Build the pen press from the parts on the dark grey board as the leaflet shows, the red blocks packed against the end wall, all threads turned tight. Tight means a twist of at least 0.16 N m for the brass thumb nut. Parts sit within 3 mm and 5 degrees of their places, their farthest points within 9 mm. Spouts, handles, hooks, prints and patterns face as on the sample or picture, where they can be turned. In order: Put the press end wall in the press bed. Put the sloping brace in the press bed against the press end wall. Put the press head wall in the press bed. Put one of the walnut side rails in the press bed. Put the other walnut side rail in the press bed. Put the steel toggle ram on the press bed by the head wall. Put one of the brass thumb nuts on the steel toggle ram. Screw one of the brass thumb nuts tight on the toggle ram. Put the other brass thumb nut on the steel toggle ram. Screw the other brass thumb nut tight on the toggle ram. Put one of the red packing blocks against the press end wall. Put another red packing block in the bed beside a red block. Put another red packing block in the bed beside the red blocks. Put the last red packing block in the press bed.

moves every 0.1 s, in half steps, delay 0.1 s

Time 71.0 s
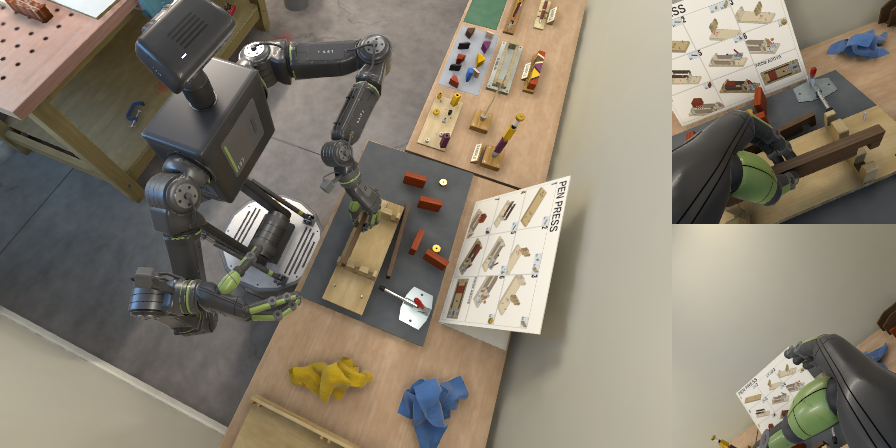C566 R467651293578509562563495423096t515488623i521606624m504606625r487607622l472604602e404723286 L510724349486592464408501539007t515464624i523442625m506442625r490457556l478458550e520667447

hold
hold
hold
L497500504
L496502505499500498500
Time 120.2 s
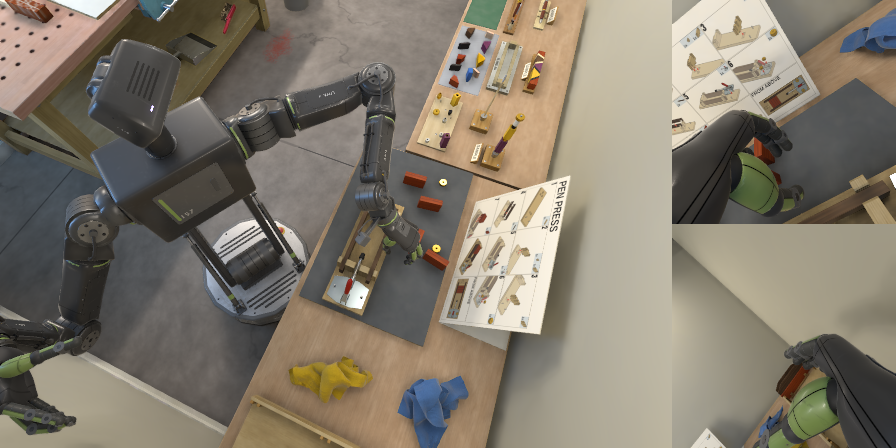C566 R385651248599509513513495401096t515488623i521606624m504606625r487607622l472604602e328723275 L538725328496599487408501540040t515480625i524425625m506424625r490460566l479461559e520665420

L590508540500498500500t500494499m500503499l500500499
L588512540500496500500t500499500m500503500l501500500
L582516539t501494499i500504499m500503499l500500499
L573522533500498500500t500502501i499500500m500501501r500500501l500500501
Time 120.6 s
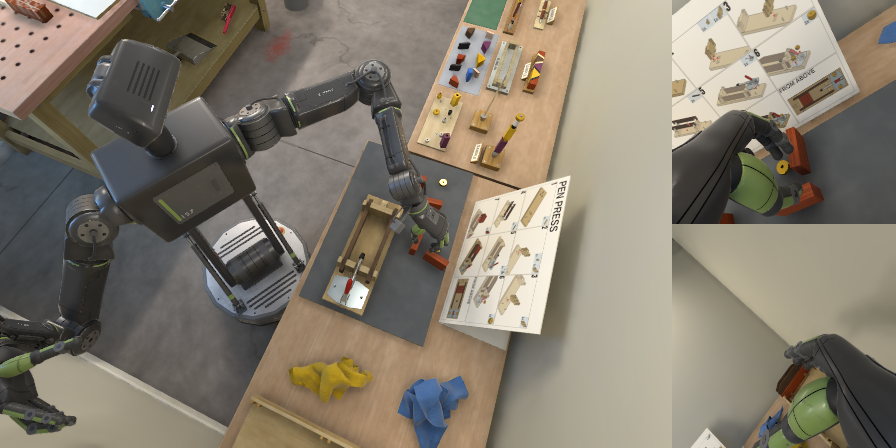C566 R385651248599509513513495401096t515488623i521606624m504606625r487607622l472604602e328723275 L557728337495599487408500538033t515476624i524429625m506428625r490460566l479461559e518669426

L553526522i500499500
L533528513
L514518505t500501500
hold
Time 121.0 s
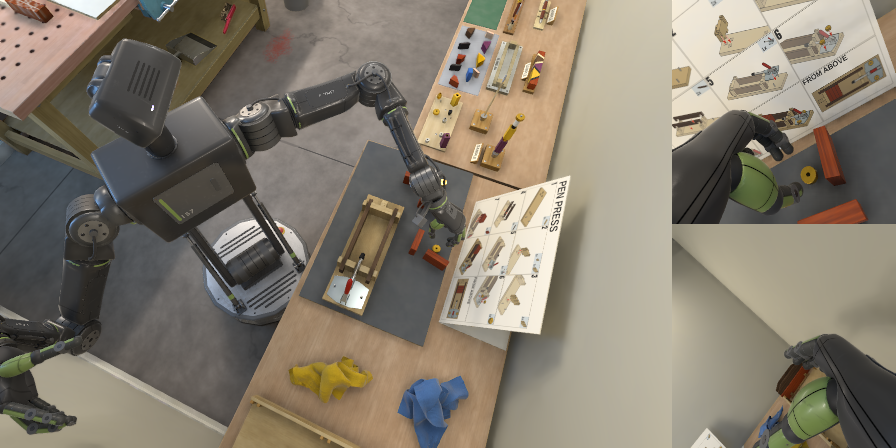C566 R385651249599509513513495401096t515488623i521606624m504606625r487607622l472604602e328723275 L570734342494599487407500538033t515477625i524429625m506429626r490460566l479461560e518670426

hold
hold
hold
hold
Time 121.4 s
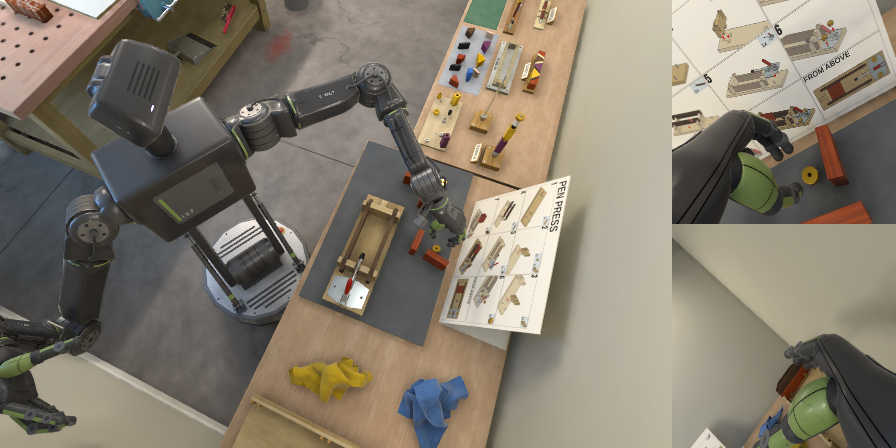C566 R385651248599509513513495401096t515488623i521606624m504606625r487607622l472604602e328723275 L570735342495599487407500537034t515477625i524429625m506429626r490460566l479461560e518670426

L498498498
hold
L496498498
hold
hold
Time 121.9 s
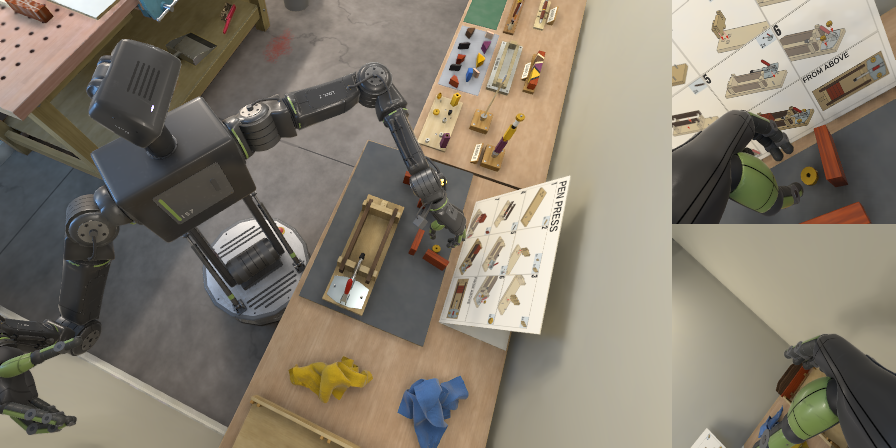C566 R385651248599509513513495401096t515488623i521606624m504606625r487607622l472604602e328723275 L570735342495599487407500537034t515477625i524429625m506429626r490460566l479461560e518670425

L498518498
L498538494
L496548494498500502500
L496546494
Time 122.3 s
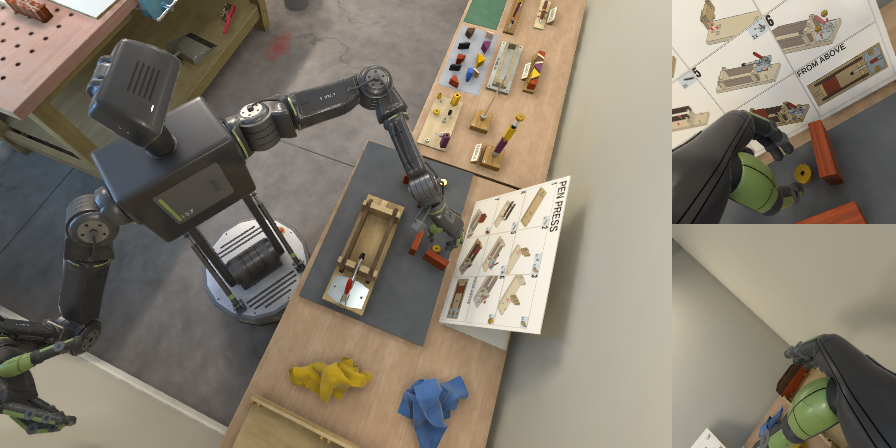C566 R385651249599509513513495401096t515488623i521606624m504606625r487607622l472604602e328723275 L570740341495599487407500538034t515478625i524429625m506429626r490460566l479461560e519671424

L496538494
L498528496
L498514498
hold
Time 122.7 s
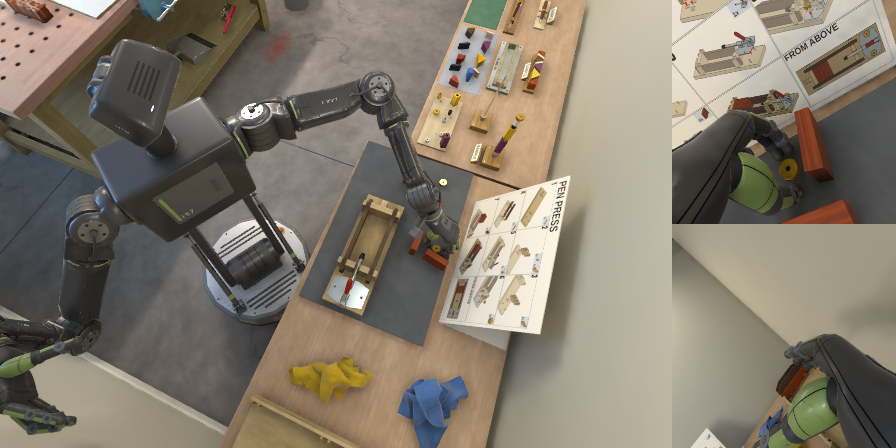C566 R385651248599509513513495401096t515488623i521606624m504606625r487607622l472604602e328723275 L570748340494599486407500537033t515478625i524429625m506429625r490460566l479461560e520672421

hold
Lt500494500i500504500m500505500
hold
Lt500494500i500504500
Lt500495500i500505500m500505500
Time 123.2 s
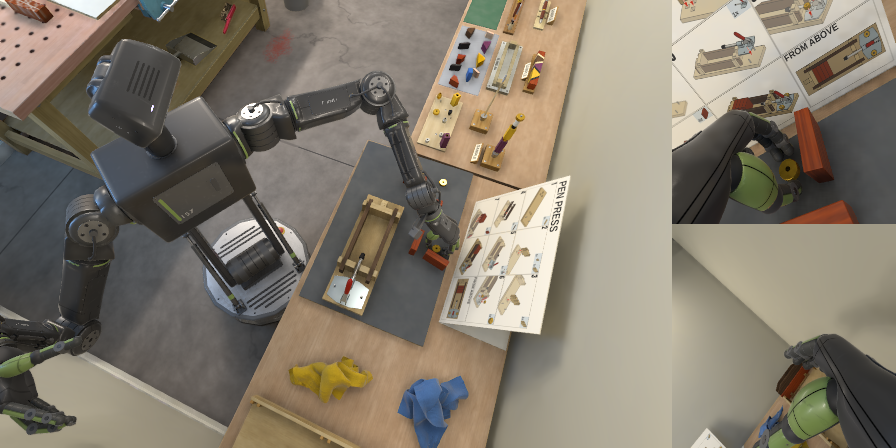C566 R385651248599509513513495401096t515488623i521606624m504606625r487607622l472604602e328723275 L570748340494599486407500537027t515473625i524432625m506431625r490460566l479461560e520672421

Lt500495500m500505500
Lt500495500i500505500m500505500
Lt500500499i499500500m500506500
Lt500496498i499501499m500502499
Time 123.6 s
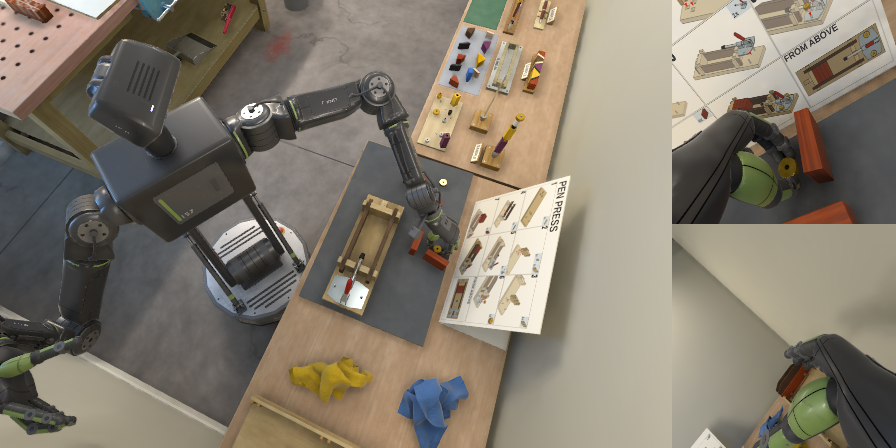C566 R385651248599509513513495401096t515488623i521606624m504606625r487607622l472604602e328723275 L570748340494599486407500538020t515470625i524435626m506434626r490460566l479461560e520672421

Lt501491498i499503499m500503499r500500498l500500498
Lt501487497i500506499m500505498r500500497l501500497
Lt501487497m500506498
Li499507498r500500497l501499497
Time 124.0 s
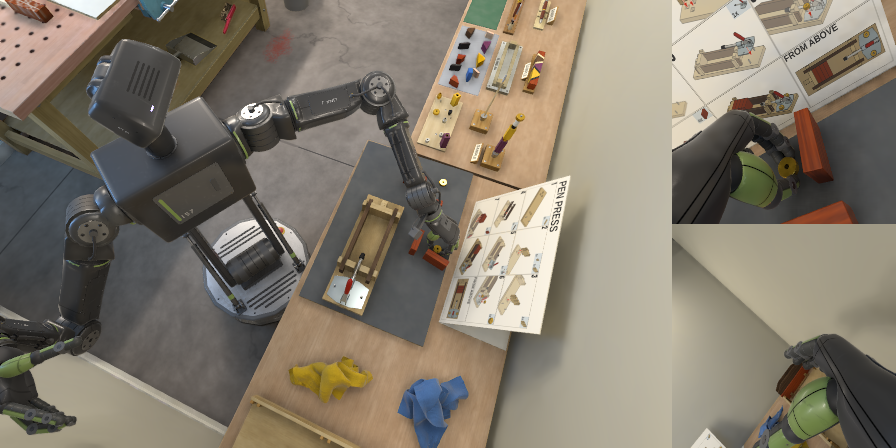C566 R385651248599509513513495401096t515488623i521606624m504606625r487607622l472604602e328723275 L570748340494599486407500538018t515468624i524435626m506434625r490460565l479461558e520672421

L498500502r500500497
Lr500500497l500500498
Lr500500497l500500498
hold
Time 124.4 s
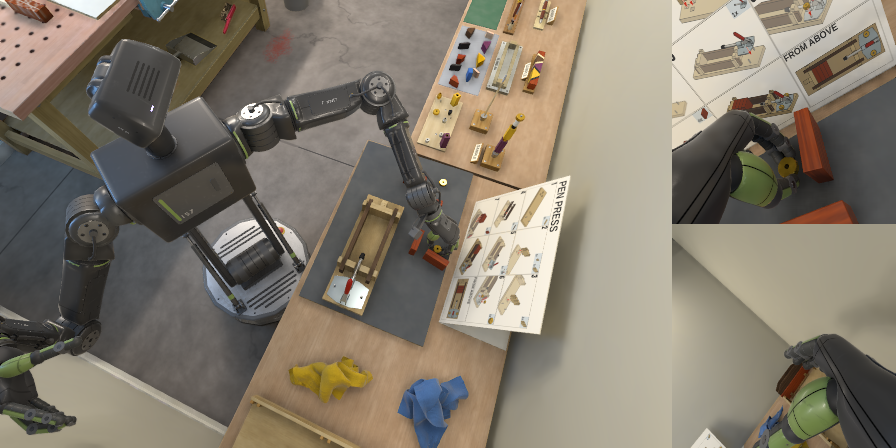C566 R385651248599509513513495401096t515488623i521606624m504606625r487607622l472604602e328723275 L570748340494599486407500538018t515468625i524436625m506435625r491460561l479460555e520672421

L498486502r500499497l500499498
L498460502
L498426498t500490497i499505498m500505498l500499498
L494404496t500492498i499505499m500504499r499499499
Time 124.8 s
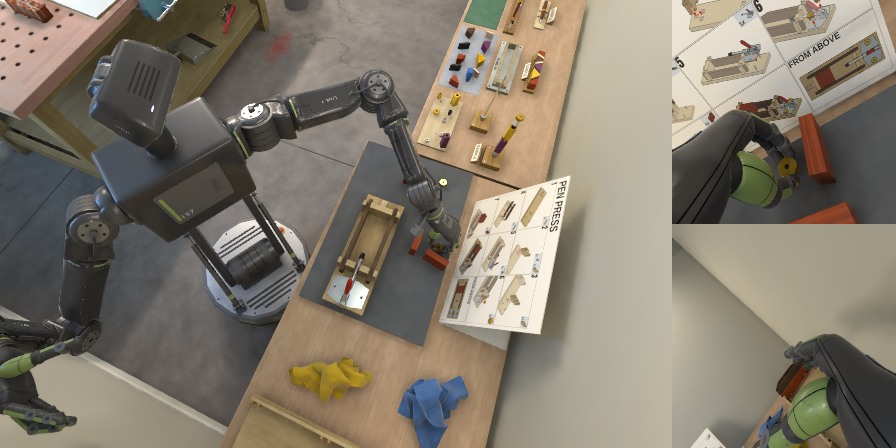C566 R385651248599509513513495401096t515488623i521606624m504606625r487607622l472604602e328723275 L570743340494599486407500537018t515468625i524436625m506435625r491459558l479459553e519672422

L477404487500504500500l500499499
L453418472500512500500r499499499
L432442457500520500500t500491497m500505498r500499499
L420470447500526500500t501489497
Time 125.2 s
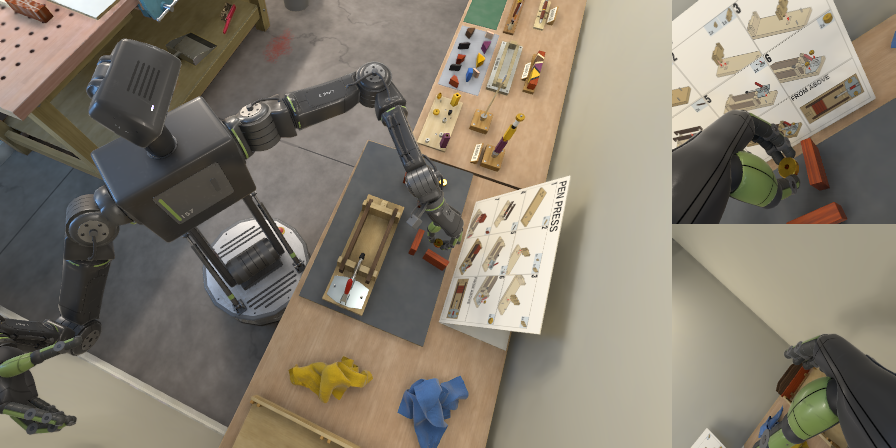C566 R385651249599509513513495401096t515488623i521606624m504606625r487607622l472604602e328723275 L563724336493599486410500543018t515468625i524436626m506435626r490458557l478458551e518670425

L412488442500530500500t501488496i499506498m500506497r500499499
L410496442500530500500t500492498i500505499m500504499e509484470
L410498442500530502500
L410498442500530502500
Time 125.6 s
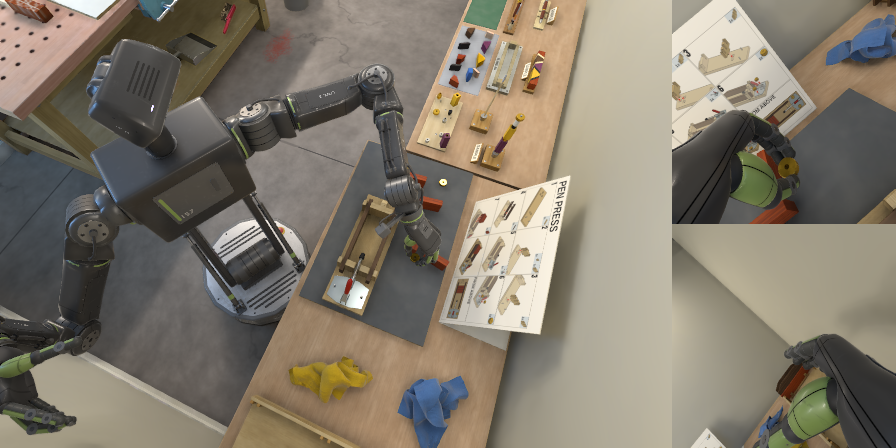C566 R385651248599509513513495401096t515488623i521606624m504606625r487607622l472604602e328723275 L544722323491599488421500561018t515468624i524436626m506435625r490457556l478458551e520667421

L410500444500530500500t501492498
L410498444500530500500
L412502444498526502500e508482446
L414512444498524502500
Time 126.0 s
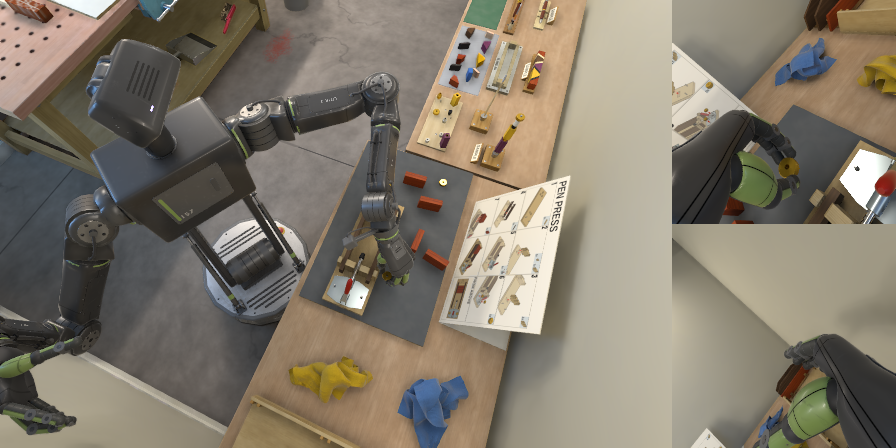C566 R385651248599509513513495401096t515488623i521606624m504606625r487607622l472604602e328723275 L524722310488599491437500577018t515468625i524436626m506435626r490457556l478458551e522665411

L428530455500518500500
L453554472500510500500
L478560489
L494550498
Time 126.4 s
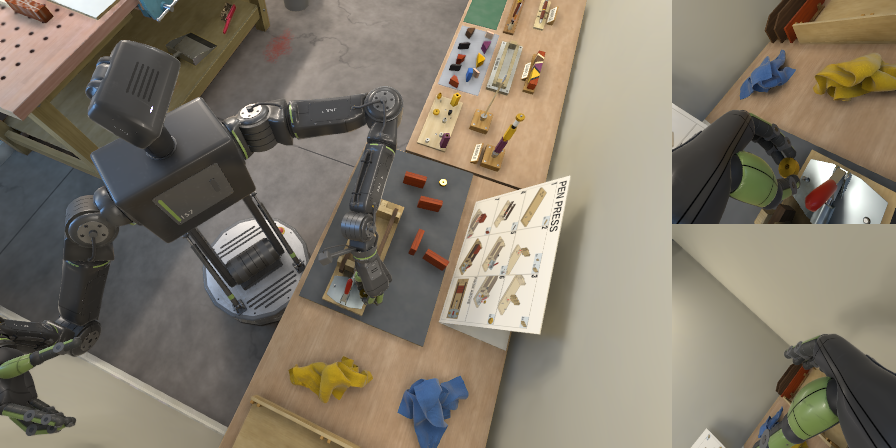C566 R385651248599509513513495401096t515488623i521606624m504606625r487607622l472604602e328723275 L511731302487599492446499584018t515468625i524436626m506435626r490457556l478458551e523664399

L498530502
L500510504
hold
L500498502
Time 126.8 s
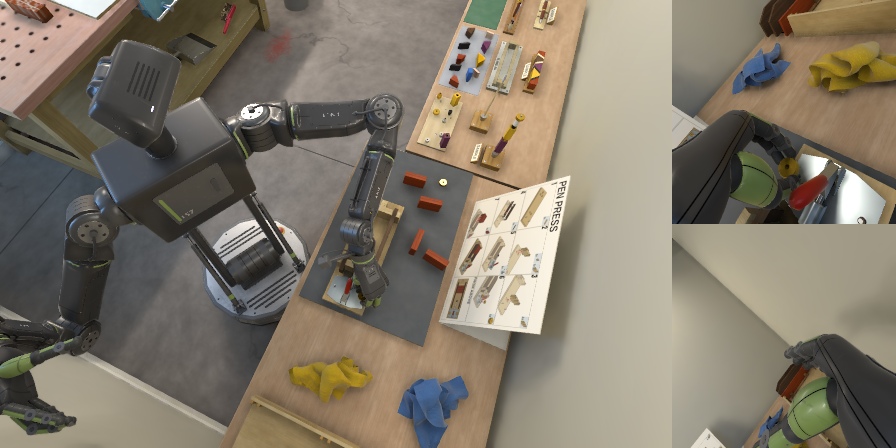C566 R385651248599509513513495401096t515488623i521606624m504606625r487607622l472604602e328723275 L511737302487599492445500584018t515468625i524436626m506435626r490457556l478458551e524668397

hold
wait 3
L500498504
hold
hold
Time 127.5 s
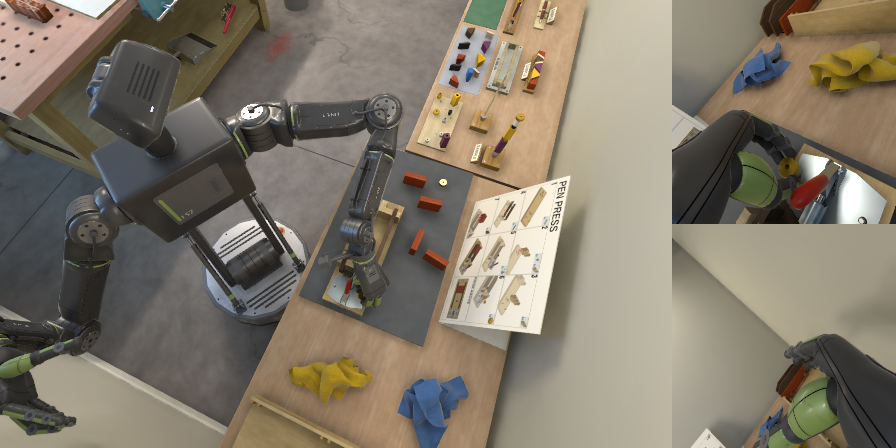C566 R385651248599509513513495401096t515488623i521606624m504606625r487607622l472604602e328723275 L511737302487599492445500584018t515468625i524436626m506435626r490457556l478458551e524668398

hold
L498498504500500498500
L496498506
hold
L498498502
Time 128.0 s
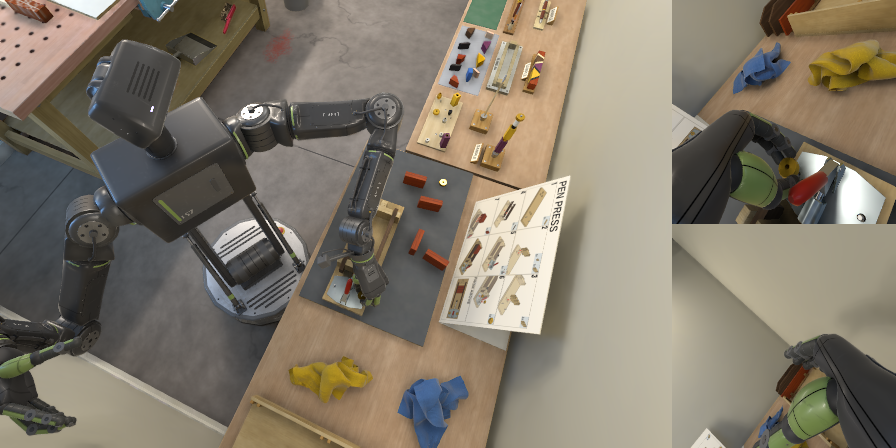C566 R385651248599509513513495401096t515488623i521606624m504606625r487607622l472604602e328723275 L511737302488599492445500584018t515468625i524436626m506435626r490457556l478458551e524668398

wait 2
L500498502500502498500
hold
L500502502
L500506502
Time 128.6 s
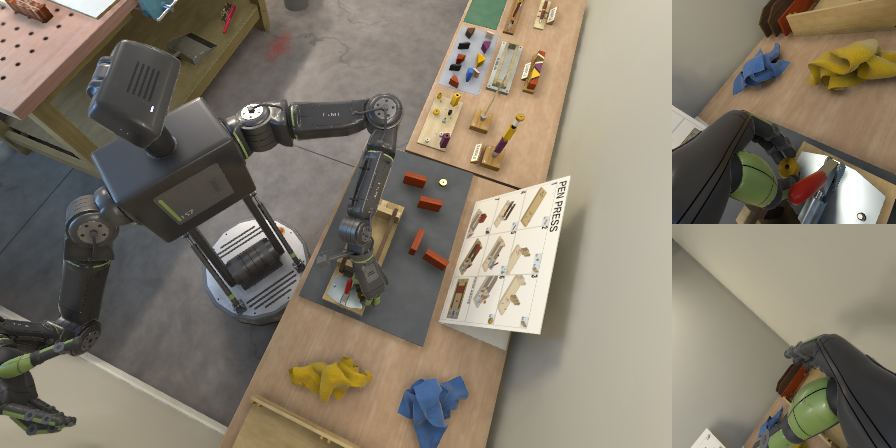C566 R385651248599509513513495401096t515488623i521606624m504606625r487607622l472604602e328723275 L511737302489599492446501584018t515468625i524436626m506435626r490457556l478458551e524668398

L498510502
L498508502
L500504502
hold
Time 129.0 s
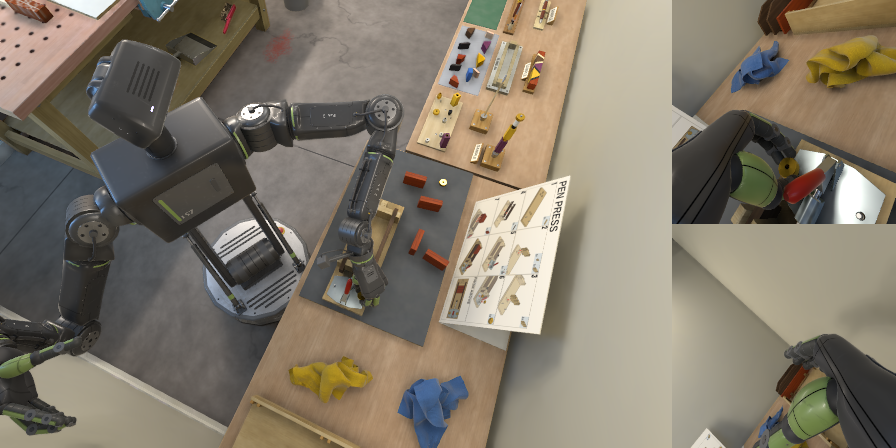C566 R385651248599509513513495401096t515488623i521606624m504606625r487607622l472604602e328723275 L511739302488599492446501584018t515468625i524436626m506435626r490457556l478458551e524669398

hold
L498498502
hold
L498502502
L500506502
L500508502
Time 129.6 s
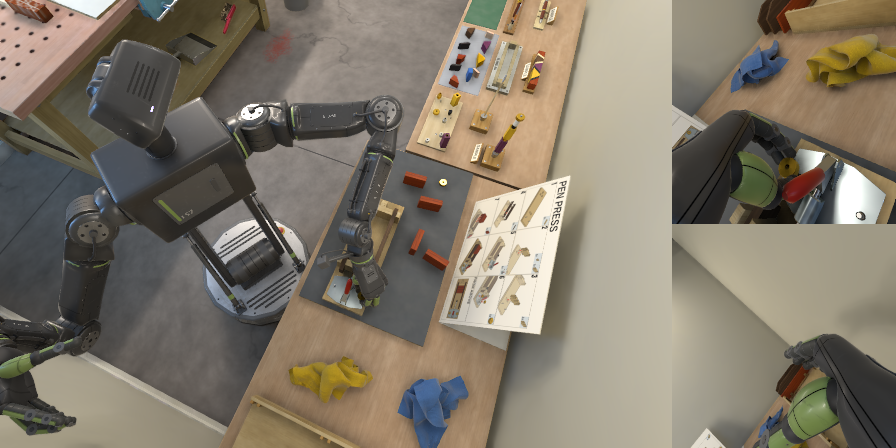C566 R385651248599509513513495401096t515488623i521606624m504606625r487607622l472604602e328723275 L511740303489599492446501584018t515468625i524436626m506435626r490457556l478458551e524669398

L498506502500504500500e500494496
L500502502500522500500e498480498
L500498502500542500500
L500498502500552500500
